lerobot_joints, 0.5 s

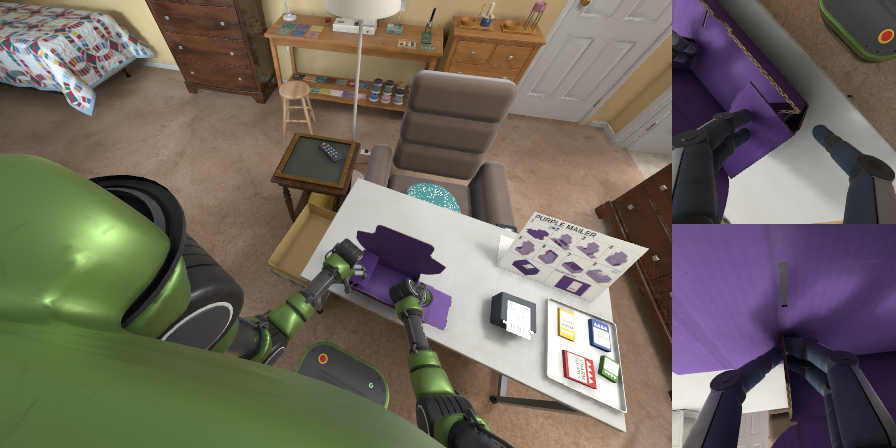R joints -26 1 70 -47 -72 -39, 507 -116 742, 47 7 -88, -4 100 6, 0, tips 0 -8 145, 12 6 144, -12 7 146. L joints -14 -6 92 -10 -98 -39, 425 121 792, 26 -32 -91, -56 72 -41, 67, tips 0 41 145, 12 -43 147, -12 -45 146. Torso joints 721. Base. Camera 92 31 1713, 49 24 -84, 44 -90 0
{"right_j1.pos": -26.4, "right_j2.pos": 1.1, "right_j3.pos": 70.1, "right_j4.pos": -47.0, "right_j5.pos": -71.9, "right_j6.pos": -39.1, "right_grip.pos": 0, "right_thumb_x.pos": 0.0, "right_thumb_y.pos": -7.6, "right_thumb_z.pos": 145.1, "right_index_x.pos": 11.5, "right_index_y.pos": 6.5, "right_index_z.pos": 143.5, "right_middle_x.pos": -11.5, "right_middle_y.pos": 6.8, "right_middle_z.pos": 145.7, "left_j1.pos": -13.8, "left_j2.pos": -6.1, "left_j3.pos": 92.2, "left_j4.pos": -10.3, "left_j5.pos": -98.4, "left_j6.pos": -38.6, "left_grip.pos": 53, "left_thumb_x.pos": 0.0, "left_thumb_y.pos": 40.7, "left_thumb_z.pos": 145.4, "left_index_x.pos": 11.5, "left_index_y.pos": -42.7, "left_index_z.pos": 146.7, "left_middle_x.pos": -11.5, "left_middle_y.pos": -44.6, "left_middle_z.pos": 146.2, "t1.pos": 720.5, "forward.pos": 0.0, "left.pos": 0.0, "turn_left.pos": 0.0}

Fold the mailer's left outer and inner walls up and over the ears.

{"right_j1.pos": -26.5, "right_j2.pos": 1.4, "right_j3.pos": 68.5, "right_j4.pos": -47.4, "right_j5.pos": -71.1, "right_j6.pos": -38.3, "right_grip.pos": 0, "right_thumb_x.pos": 0.0, "right_thumb_y.pos": 12.0, "right_thumb_z.pos": 135.0, "right_index_x.pos": 11.5, "right_index_y.pos": -6.0, "right_index_z.pos": 139.6, "right_middle_x.pos": -11.5, "right_middle_y.pos": -5.8, "right_middle_z.pos": 139.3, "left_j1.pos": -21.4, "left_j2.pos": -6.0, "left_j3.pos": 92.0, "left_j4.pos": 2.8, "left_j5.pos": -102.7, "left_j6.pos": 10.1, "left_grip.pos": 49, "left_thumb_x.pos": 0.0, "left_thumb_y.pos": 41.5, "left_thumb_z.pos": 145.4, "left_index_x.pos": 11.5, "left_index_y.pos": -40.0, "left_index_z.pos": 146.6, "left_middle_x.pos": -11.5, "left_middle_y.pos": -37.1, "left_middle_z.pos": 146.7, "t1.pos": 719.7, "forward.pos": 0.0, "left.pos": 0.0, "turn_left.pos": 0.0}
